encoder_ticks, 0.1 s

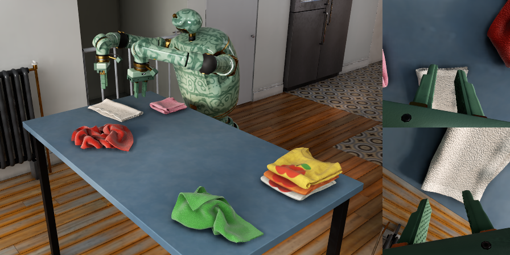R joints 126 16 -94 64 -115 115 49, 666 -97 908, 5 4 -100, 62 78 6, 45. L joints 128 33 -90 70 -117 121 81, 659 213 939, 3 -11 -99, 99 -10 4, 25. Torso joints 120. Base. Camera 1630 1733 1553, -59 -70 -40, -77 64 0
3484,2230,984,2777,734,3352,2605,45,3502,2420,1021,2840,714,3426,2972,25,120,0,0,2048

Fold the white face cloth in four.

3479,2232,981,2790,732,3329,2557,45,3502,2420,1021,2840,714,3426,2971,25,120,0,0,2048
